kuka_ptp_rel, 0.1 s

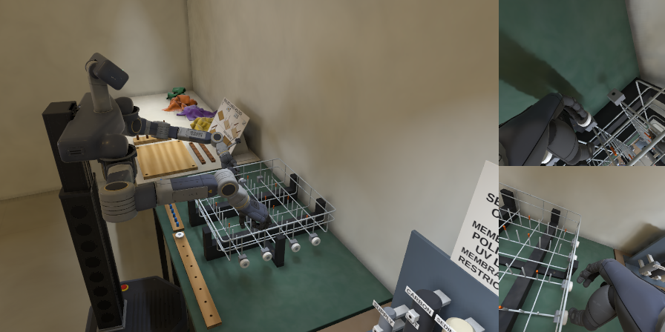R joints 81 99 -92 86 105 -57 13, 502 -406 225, -9 22 -97, 99 -9 -11, 46, tips 15 17 124, 24 77 126, 6 77 125, -10 40 66, -21 39 60. L joints 55 63 -90 68 115 -56 93, 578 157 100, 21 -98 -3, -17 -6 98, 46, tips 14 -16 124, 24 -77 125, 6 -76 124, -10 -40 66, -22 -39 59. Torso joints 575. Base. Camera 259 -1350 986, 21 85 -48, 97 -24 0

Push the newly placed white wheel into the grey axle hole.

R: GRIP(45.8)
L: GRIP(46.4)
L: SET_middle({middle_x 0.6, middle_y -0.6, middle_z 0.9})
SET_base({forward 0.0, left -0.1, turn_left -0.05})
